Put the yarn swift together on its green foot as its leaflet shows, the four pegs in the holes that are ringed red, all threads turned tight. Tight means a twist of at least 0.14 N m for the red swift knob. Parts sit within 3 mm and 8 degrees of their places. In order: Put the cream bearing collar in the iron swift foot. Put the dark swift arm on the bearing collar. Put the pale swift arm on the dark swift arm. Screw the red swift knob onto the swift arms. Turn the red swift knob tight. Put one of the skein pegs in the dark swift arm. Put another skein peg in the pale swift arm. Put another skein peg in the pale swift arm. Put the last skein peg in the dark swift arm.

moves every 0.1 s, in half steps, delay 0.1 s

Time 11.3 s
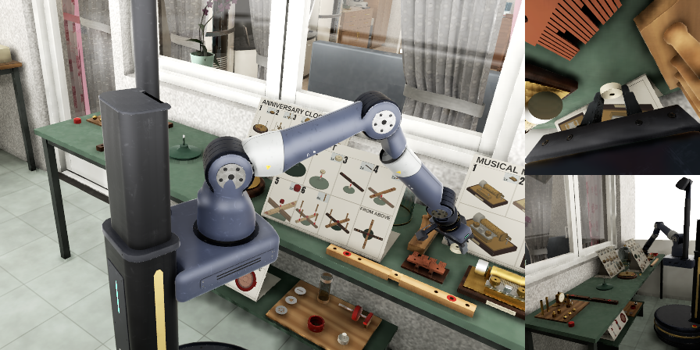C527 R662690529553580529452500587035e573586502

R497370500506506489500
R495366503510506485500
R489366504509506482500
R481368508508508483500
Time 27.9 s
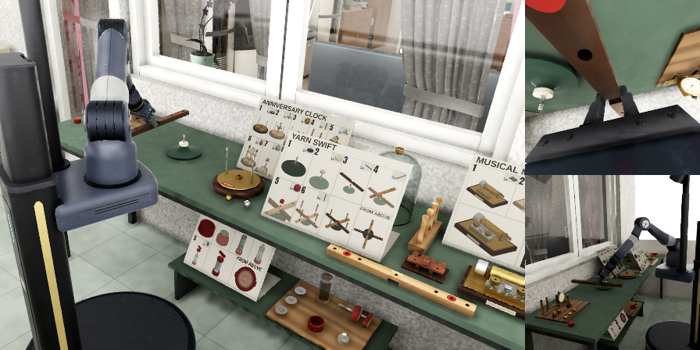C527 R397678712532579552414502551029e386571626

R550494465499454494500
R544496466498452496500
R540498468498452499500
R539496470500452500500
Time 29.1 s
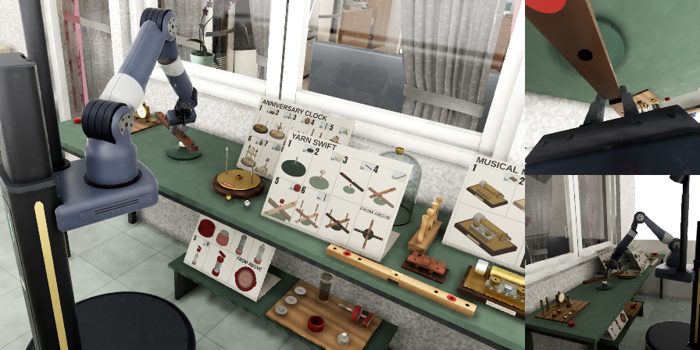C527 R424675691468579552416501446029e425560616

R540498465497468500500
R531498473499478502500
R517498485
R507500495500498500500
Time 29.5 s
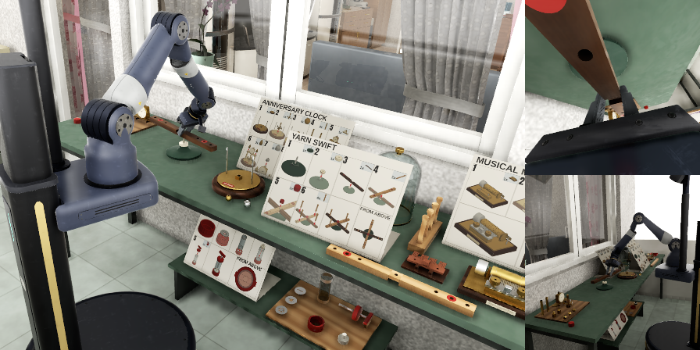C527 R432675684457580542430500429029e434562614

R500500497
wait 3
R498500499
hold
R498500499
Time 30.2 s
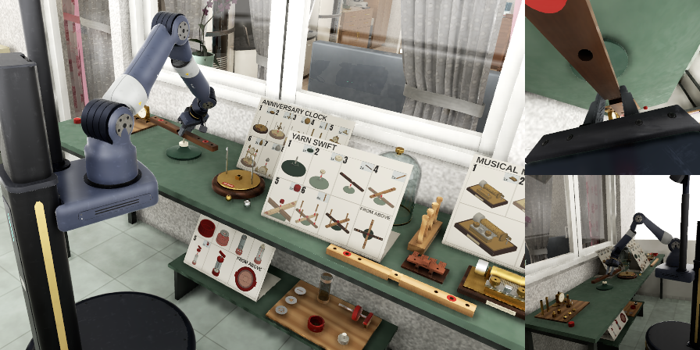C527 R432675684457580542430500429029e435562613

hold
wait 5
R500500510
R503500522500498500500
R503502528
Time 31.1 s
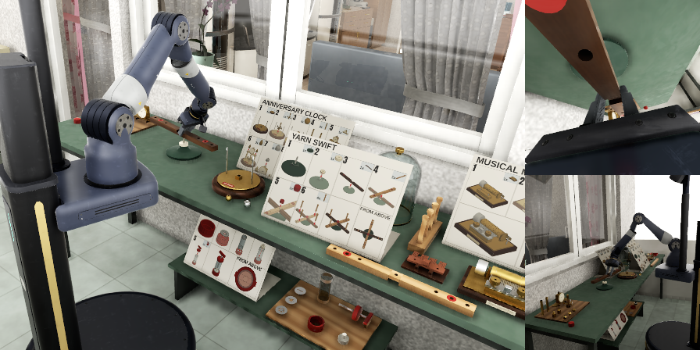C527 R432675685457580542430500429029e435563614

R505504527
R502506517
R501508508502500501500
R500516503
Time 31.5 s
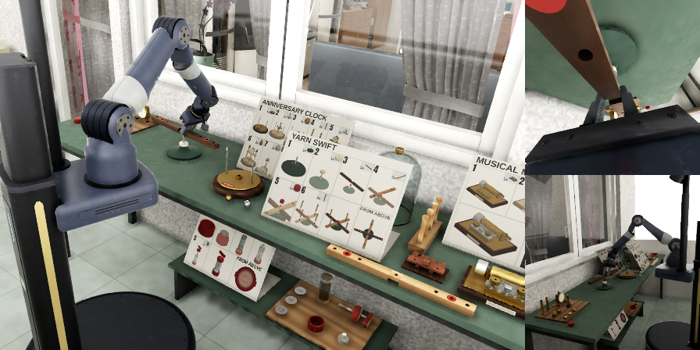C527 R433676691457580541431500428029e435566617

R501522498
R500518497
R500508497
hold
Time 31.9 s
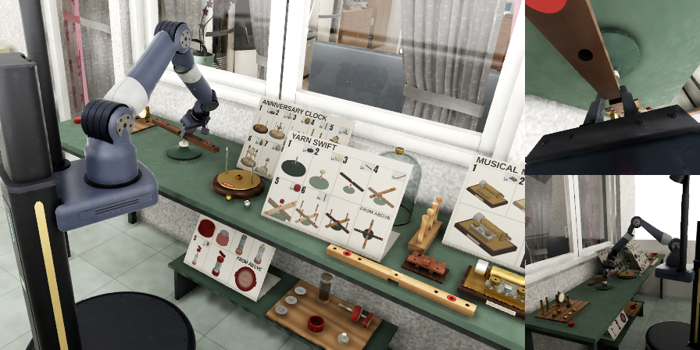C527 R433680692456580542431500428029e436569618

hold
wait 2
R502502497
R502508497
R500512497
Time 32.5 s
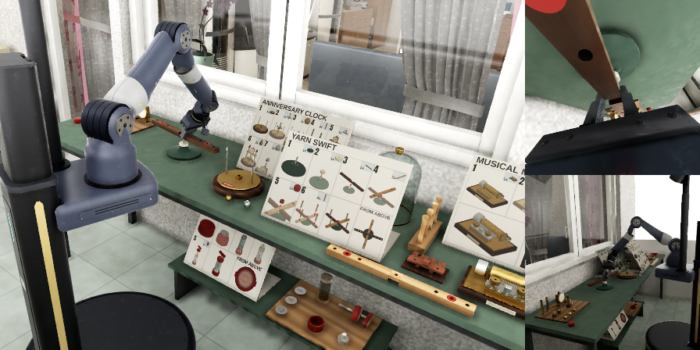C527 R433680691456580542431500428029e436569618

R500510497
hold
hold
R500500497
R498496499
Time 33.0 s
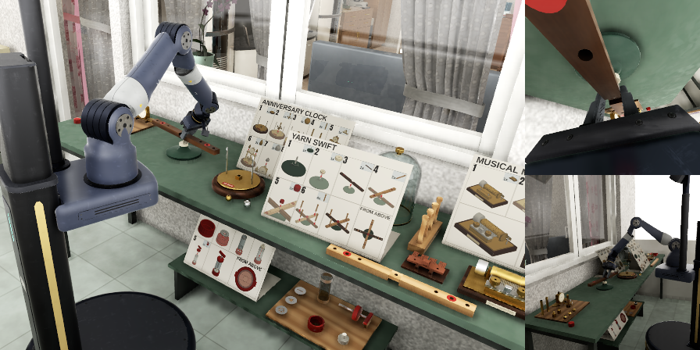C527 R433681691456579542431500428029e436570619

R498500499
R501506498
R501508498
hold
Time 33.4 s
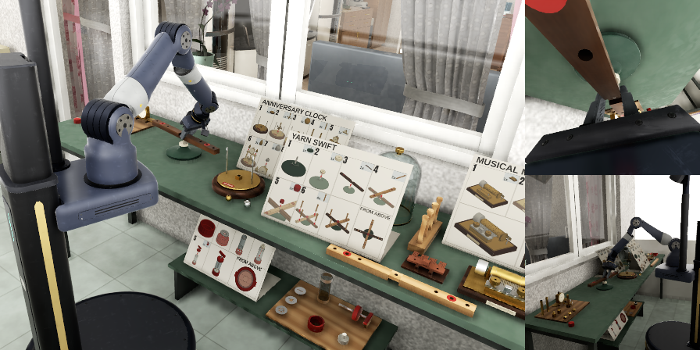C527 R433682692456580542431500428029e436570619

R500498497
hold
hold
hold
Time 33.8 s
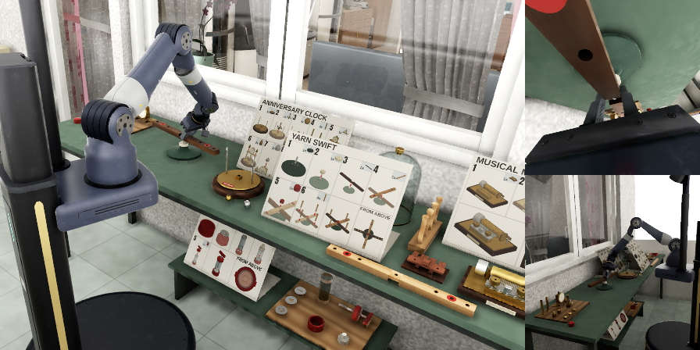C527 R433682692456580542431500428029e436570619

R500512497
R500522497
R500522497
R500512497500500500513
R500506497
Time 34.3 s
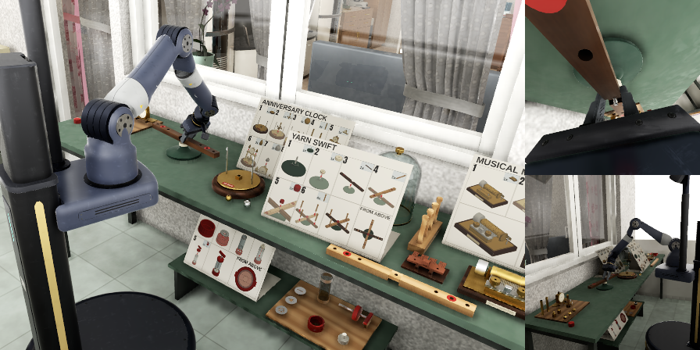C527 R433685692456580542431500428029e437573620

hold
hold
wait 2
R509482489
R520462478501498498500
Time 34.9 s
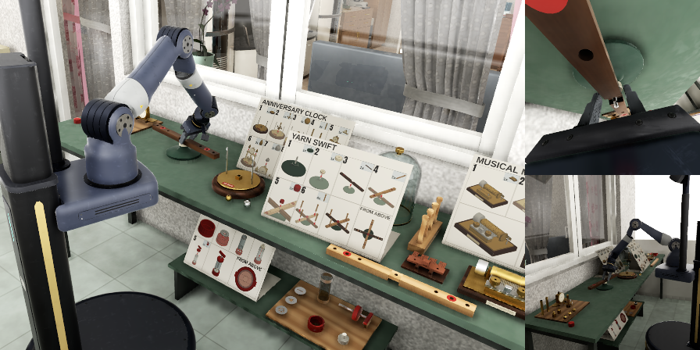C527 R433686692456580542431500428042e437573621

R536434464506492489500
R547416453510486480497
R556408442515478471500
R562412434516472467500
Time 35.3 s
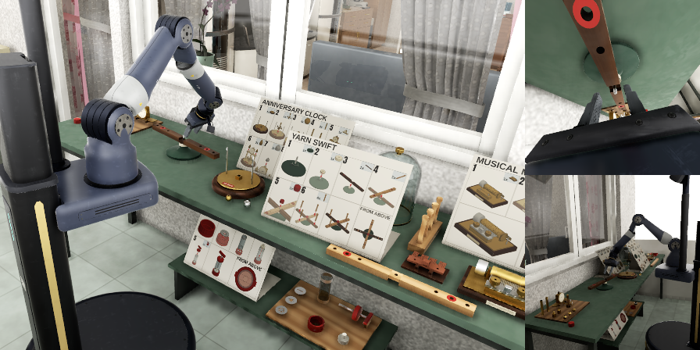C527 R440673685460581543435508424041e437562612

R572428421511470463500
R579450409508470461500
R584476403504468462500
R589494397500466462500
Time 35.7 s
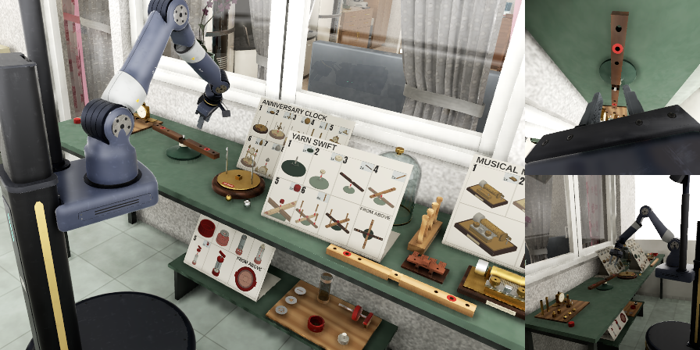C527 R455657669473586544457530415039e437547596

R589502397497462462500
R590504395492460461500
R587504395490458461500
R587504395490454461500
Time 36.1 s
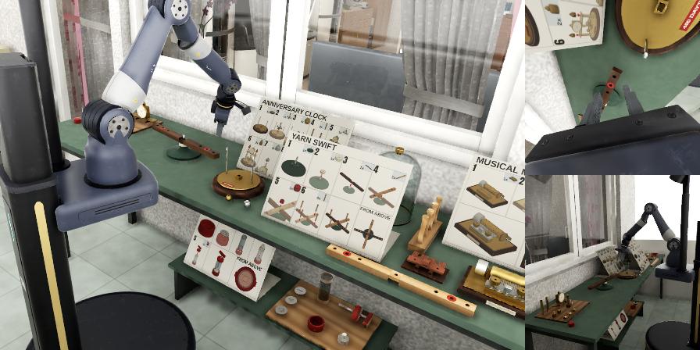C527 R474656647487592537491537407039e440542585

R586504400488454463500
R586506400484452465500
R582504402482452468500
R580502405481452470500
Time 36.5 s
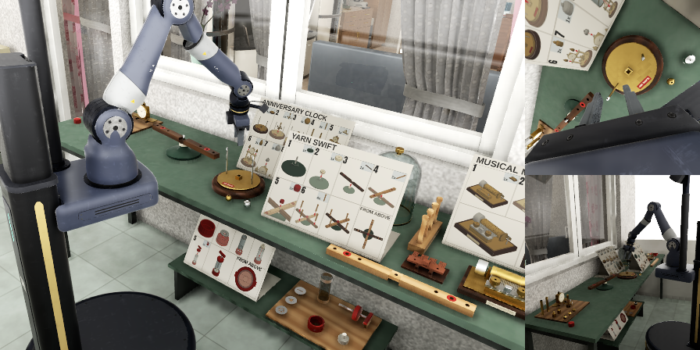C527 R493657625502596528532526409039e443541576

R578502406479452471500
R579504409478452473500
R577504408474450475500
R577504408473450476500
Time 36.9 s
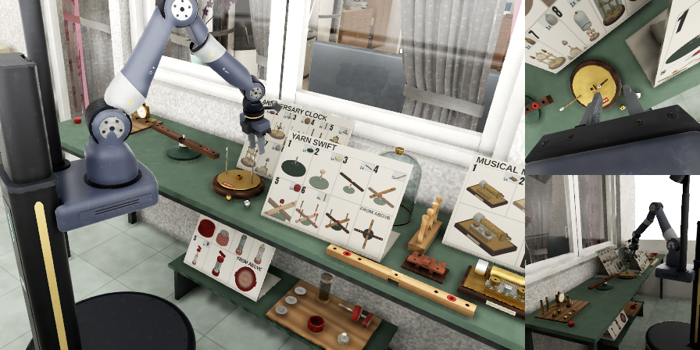C527 R509657606514598517566503425039e447541570

R576502410473452479500
R576502410470452479500
R576502410468450483500
R577502408467450484500
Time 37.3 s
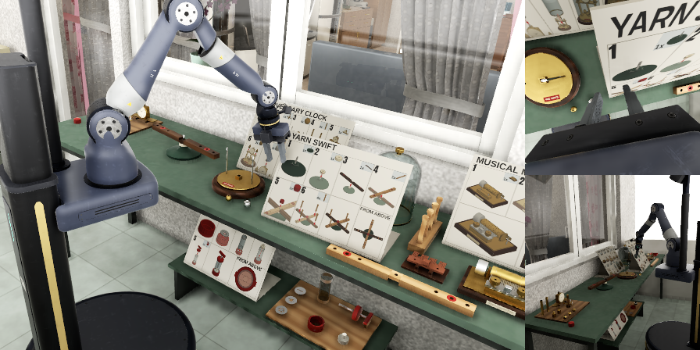C527 R526657586526596505587479455039e453543565

R577502408465452486500
R577502408464454487500
R578500406463454489500
R580500405462454490500
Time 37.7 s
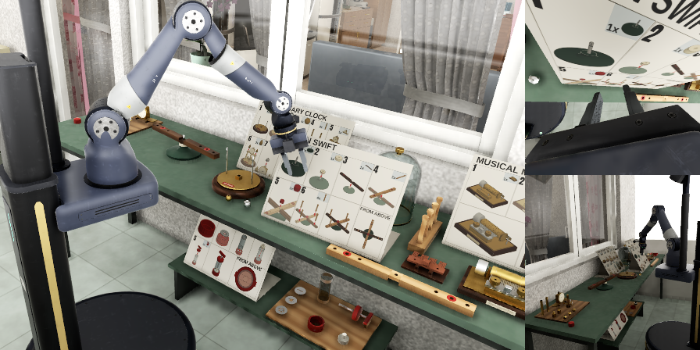C527 R542657567536593492593463495039e459547559

R583504400461454492500
R583508400461456495500
R582524399458458498500
R579542402457460500500
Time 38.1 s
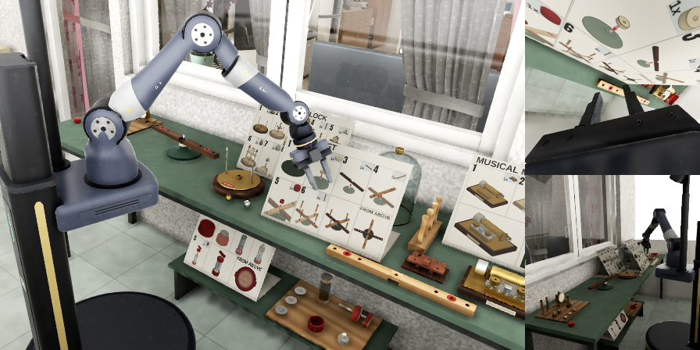C527 R560657546545587481586463536039e468554553

R572564411459460504500
R563582422461460508500
R552596437466464511500
R538598451470470512500
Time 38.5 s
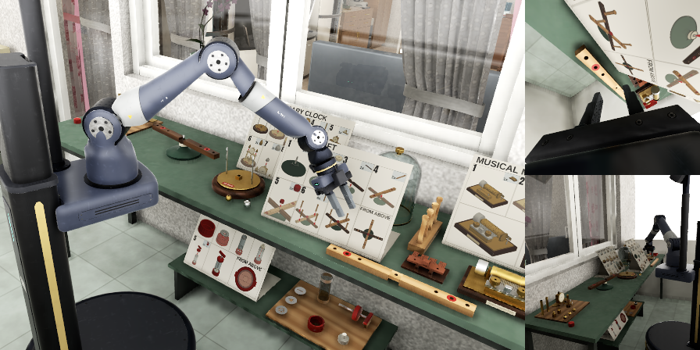C527 R575669527550581470571482568039e480570546

R524580466478478508500
R516554480485484503500
R507526491
R501510498
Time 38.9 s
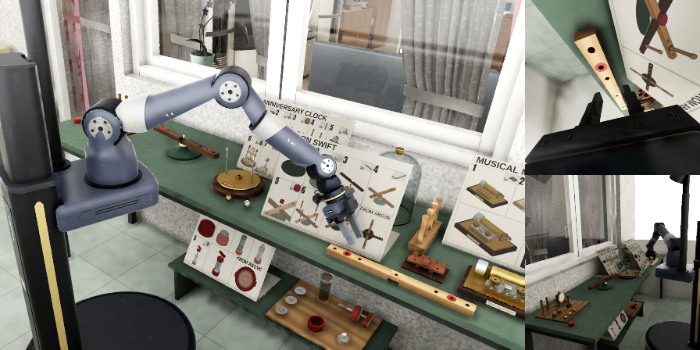C527 R582685519550579465558499581039e487586543

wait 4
R497502500
hold
hold
hold
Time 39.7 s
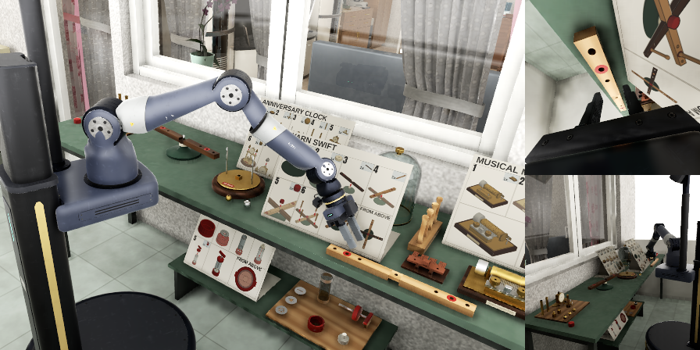C527 R582687519550579465558500582039e488587543

B501496500
B504484500
R500502500 B509469500
B512458500
B513454500
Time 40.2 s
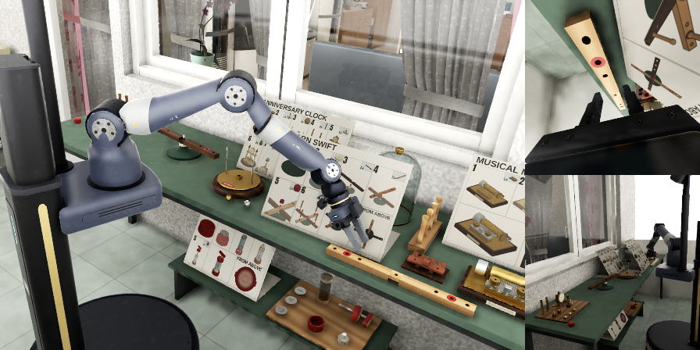C527 R587686515550579465558500582039e493587539

B512458500
B509468500
B504484500
hold
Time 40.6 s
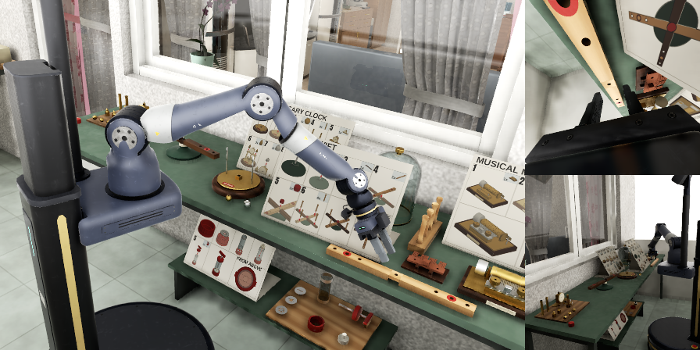C527 R603687504550579465558500582039e508588528

hold
hold
hold
hold
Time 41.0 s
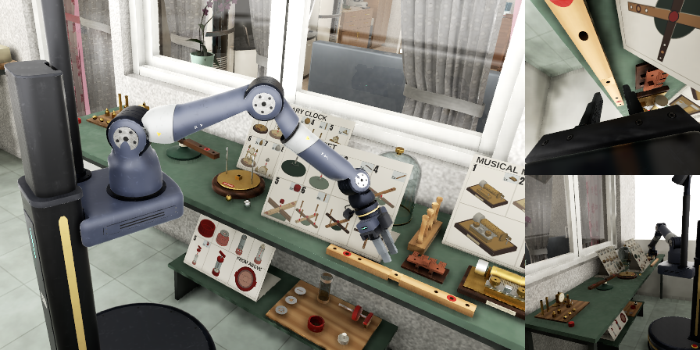C527 R603687504550579465558500582039e509587528

hold
R494516498
R491532495
R491548493500502500500
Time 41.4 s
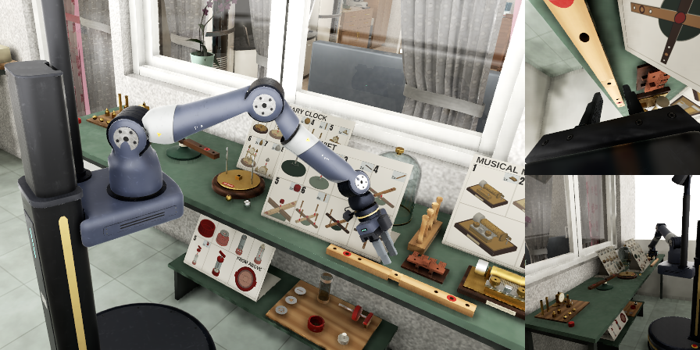C527 R603689503550579465558500582039e509588528

R492552494
R495544496
R497528498
R497514500
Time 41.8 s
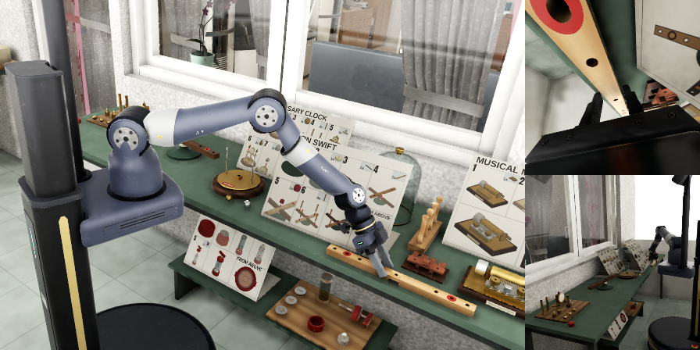C527 R602698502550579464558500581039e511595527

hold
hold
hold
R497500500500500500480
hold
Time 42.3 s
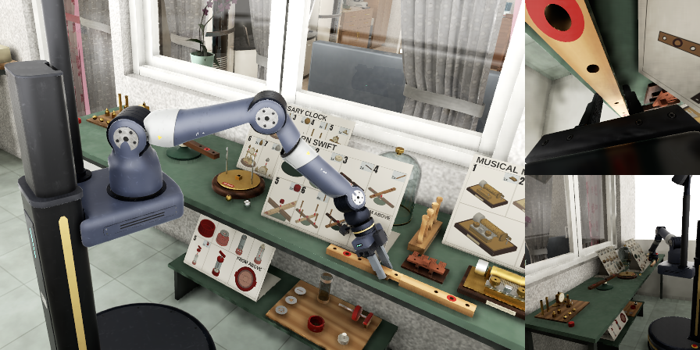C527 R602699502550579464558500581039e511596527

hold
hold
R498488499
R498468499
